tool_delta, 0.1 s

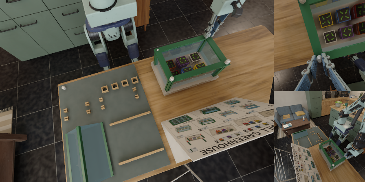R 339 503 507, 1 100 -1, -96 1 -30, 17. Base. Camera 673, -4 93 37, 100 4 0

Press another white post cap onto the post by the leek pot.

R499500502500500500492
